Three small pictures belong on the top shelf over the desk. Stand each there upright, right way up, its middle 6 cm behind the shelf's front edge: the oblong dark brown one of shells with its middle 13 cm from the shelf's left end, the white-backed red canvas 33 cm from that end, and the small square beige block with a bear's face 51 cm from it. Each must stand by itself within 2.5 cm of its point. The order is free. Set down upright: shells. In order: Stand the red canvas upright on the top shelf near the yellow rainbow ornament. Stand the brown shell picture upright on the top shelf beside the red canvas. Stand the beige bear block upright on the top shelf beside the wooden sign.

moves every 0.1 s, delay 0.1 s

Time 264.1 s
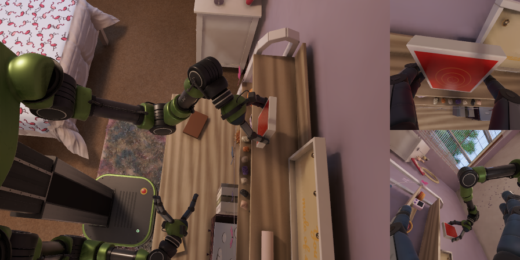C569 R482775288500480598422439487126t500410636i512589638m488588637e383789240 L554701333587549490491496401104t500559647i512438647m488438648e467752354

L521524497
L515520499
L509513500
R498501500 L505510499
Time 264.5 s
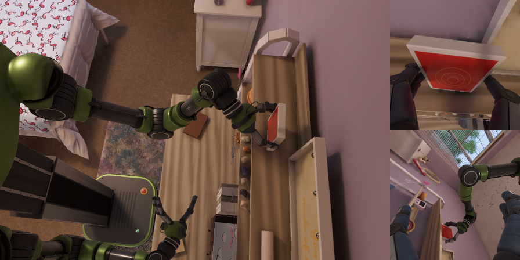C569 R482775287500480598422438488126t500410636i512589638m488588637e383789240 L561708332588547493492500400104t500559647i512438647m488438648e465754353

hold
hold
hold
hold
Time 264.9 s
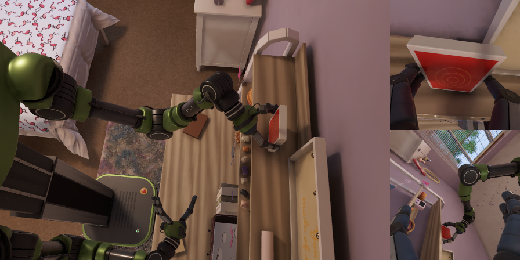C569 R482775287500480598422438488126t500410636i512589638m488588637e383789240 L562710332588547493492500400104t500559647i512438647m488438648e464755353

Lt500487501i500506501
hold
hold
L498500501
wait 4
L498502500
L498504500
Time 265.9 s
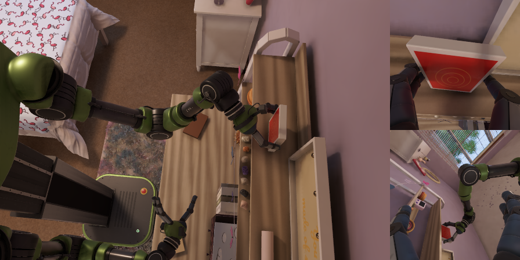C569 R482775287500480598422438488126t500410636i512589638m488588637e383789240 L562710332588547492492500400104t500558646i512437647m488437648e464755353

L498506500
L499506500
L499506500
L499507500
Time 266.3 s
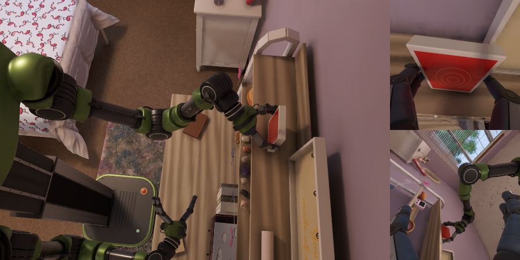C569 R482775287500480598422438488126t500410636i512589638m488588637e383789240 L562711333588547492492500400104t500558646i512437647m488437648e463756353

L498500500
hold
hold
hold
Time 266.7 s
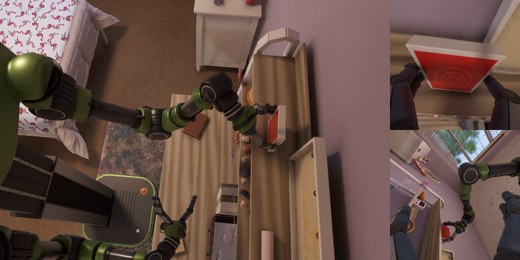C569 R482775287500480598422438488126t500410636i512589638m488588637e383789240 L561711333588547492492500400104t500558646i512437647m488437648e463756353

hold
hold
Lt500490501i500505501m500513502
L498500500t500496501i500502501m500505501
L497499500t500501500i500499500m500499500
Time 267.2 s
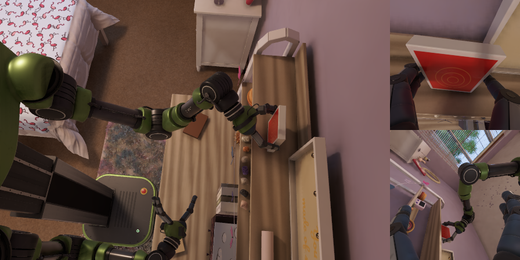C569 R482775287500480598422438488126t500410636i512589638m488588637e383789240 L561711333588547492492500400104t500558646i512437647m488437648e463756353

Lt500502500i500498500m500498500
L497499500t500503500i500497500m500497500
L497499500t500503500i500496500m500497500
L497499500t500514499i500489498m500489497
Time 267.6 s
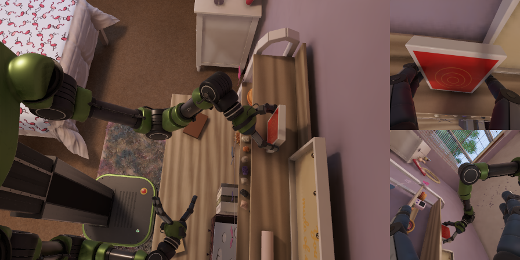C569 R482775287500480598422438488126t500410636i512589638m488588637e383789240 L561711333588547492492500400112t500562646i512433647m488433647e463756353

L497499500t500522494i500482493m500481492
L497500500t500523490i500483491m500481490
L497500500t500514492i500490493m500489494
L497500500t500506496i500495497
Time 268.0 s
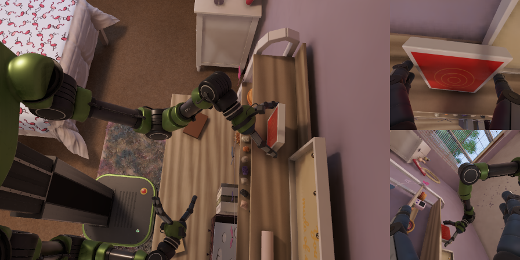C569 R482775287500480598422438488126t500410636i512589638m488588637e383789240 L561711333588547492492500400126t500585639i512416640m488415640e463756353

L496499500
L495499500
L492497500
L483492501
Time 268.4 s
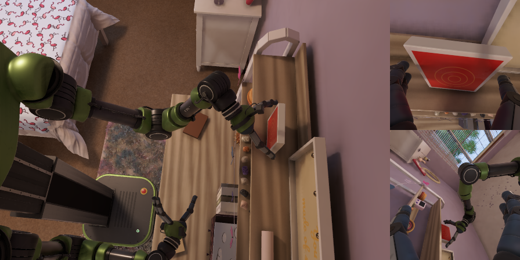C569 R482775287500480598422438488126t500410636i512589638m488588637e383789240 L559710333588547492492500400126t500588637i512413639m488413638e463756353

L472488503500499500500
L459492508499497501500
L451502513497494502500
L452522519494491504500
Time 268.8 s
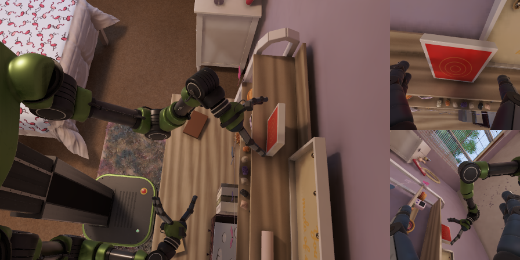C569 R482775287500480598422438488126t500410636i512589638m488588637e383789240 L549707334588548494494499400126t500588637i512413639m488413638e462757353

L459539522492489505500
L467552524492488505500
L471556524492489505500
L473558523493490505500
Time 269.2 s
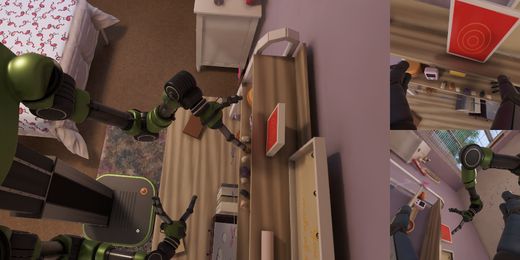C569 R482775287500480598422438488126t500410636i512589638m488588637e383789240 L535721342586552501507490401126t500588637i512413639m488413638e449769355

L474558523494490505500
L476559523494491505500
L477559523495491505500
L478559522495492505500
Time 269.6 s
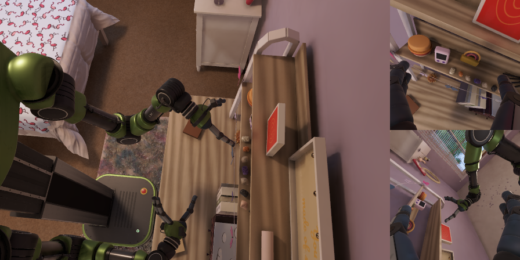C569 R482775287500480598422438488126t500410636i512589638m488588637e383789240 L526744352581558507521482404126t500588637i512413639m488413638e423783356

L478560522495492505500
L480561522495491506500
L482561523495491506500
L483561523496490507500
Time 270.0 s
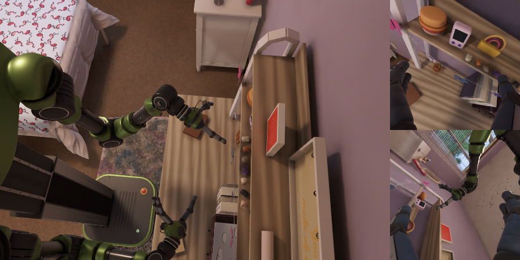C569 R482775287500480598422438488126t500410636i512589638m488588637e383789240 L519763359577563510531478407126t500588637i512413639m488413638e408787354

L484561523496490507500
L485561522496490508500
L486562522496490508500
L486562522496489509500
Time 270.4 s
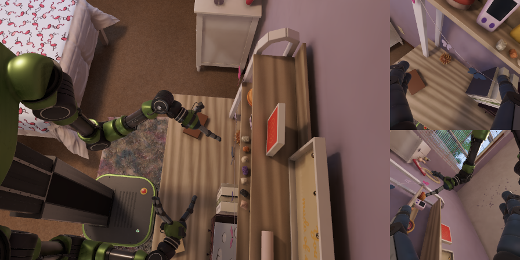C569 R482775287500480598422438488126t500410636i512589638m488588637e383789240 L514785367569571515543476413126t500588637i512413639m488413638e394789351

L486562522496488509500
L486562521496487509500
L485562521497487510500
L485562520498487510500
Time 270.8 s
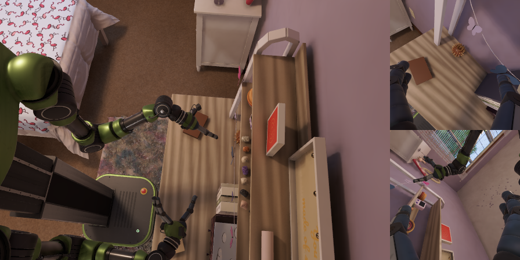C569 R482775287500480598422438488126t500410636i512589638m488588637e383789240 L509807375558579521558477422126t500588637i512413639m488413638e388789349

L484561520498487510500
L484561520498486510500
L483561520499485510500
L483561520500485511500
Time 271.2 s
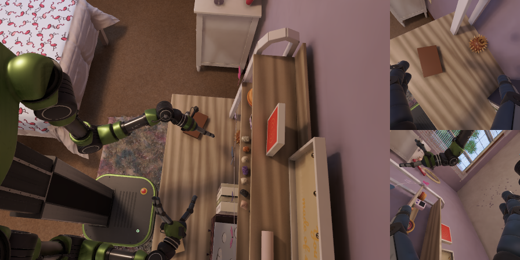C569 R482775287500480598422438488126t500410636i512589638m488588637e383789240 L503829382544586527573484433126t500588637i512413639m488413638e385789348

L482561520501484510500
L483561520501484510500
L484561520502485509500
L489556519502488507500
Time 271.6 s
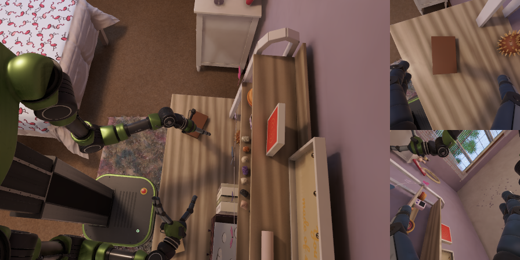C569 R482775287500480598422438488126t500410636i512589638m488588637e383789240 L497851390526590534586494449126t500588637i512413639m488413638e387789349

L494549517503491505500
L498537514
L500526510501497501500
L501516506
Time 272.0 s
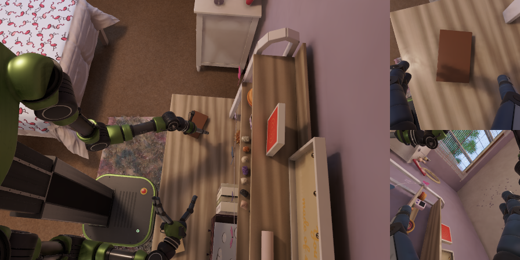C569 R482775287500480598422438488126t500410636i512589638m488588637e383789240 L495868396517591538591501458126t500588637i512413639m488413638e393789351

L501510504
L500506502
hold
hold
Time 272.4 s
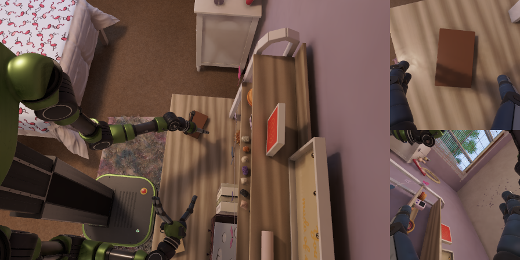C569 R482775287500480598422438488126t500410636i512589638m488588637e383789240 L495871397517591539591501459126t500588637i512413639m488413638e396789352

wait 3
L500501500
hold
hold
L500501500
hold
hold
L501507504t500491506i500510506m500509506
L502514509t500488508i500513508m500512508
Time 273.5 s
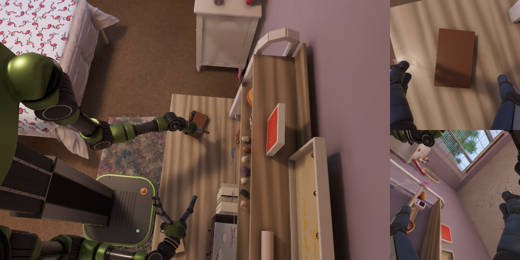C569 R482775287500480598422438488126t500410636i512589638m488588637e383789240 L496872397517591539591501459126t500588638i512413639m488413639e396789352

L504520514t500488507i500512507m500512507
L504523515500500499500t500495502i500504502m500505502
L505523514t500497501i500503501m500504501
L503521511t500494502i500504501m500504501
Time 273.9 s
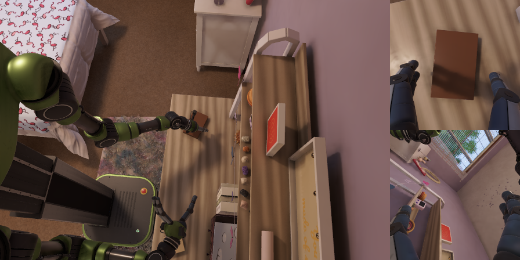C569 R482775287500480598422438488126t500410636i512589638m488588637e383789240 L497878402517591539591500459126t500576645i512425646m488425646e402788355

L502515508t500499501i500501501m500501501
L501511505
L500507502
hold
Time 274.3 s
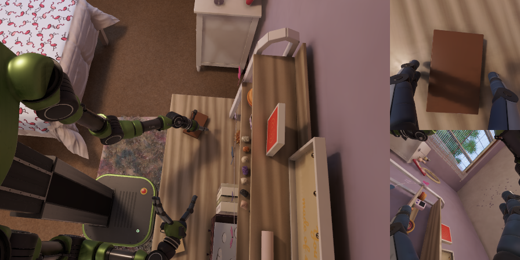C569 R482775288500480598422438488126t500410636i512589638m488588637e383789240 L498884405518591539591500459126t500574646i512426647m488426646e407787358

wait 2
Lt500495500i500505500m500505500
hold
Lm500505500
Lt500496500i500504500m500504500
Lt500496500i500504500m500505500
